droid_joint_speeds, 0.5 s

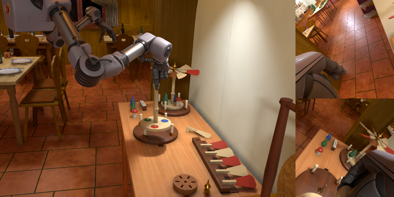R joints 2 43 112 68 -78 -36, 448 -360 1148, 0 0 -100, 60 80 0, 19, tips 11 26 124, 22 60 126, 5 60 125, -12 43 56, -28 40 51. L joints 29 27 96 27 -88 3, 592 425 1247, 0 0 -100, -100 0 0, 96, tips 15 12 123, 26 -105 124, 5 -106 125, -16 -106 122, -40 -102 103. Torso joints 797. Base. Camera -270 -1304 1526, 54 76 -35, 82 -57 3

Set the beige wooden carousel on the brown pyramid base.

[0.00, 0.00, 0.00, 0.00, 0.00, 0.00, 0.96, -0.002, -0.004, 0.002, 0.000, 0.000, 0.000, 0.000, 0.002, 0.001, 0.000, 0.000, 0.000, 0.000, 0.000, 0.000, 0.00, 0.00, 0.00, 0.00, 0.00, 0.00, 0.00, 0.000, 0.000, 0.000, 0.000, 0.000, 0.000, 0.000, 0.000, 0.000, 0.000, 0.000, 0.000, 0.000, 0.000, 0.000, 0.000, 0.025, -0.095, 0.512]
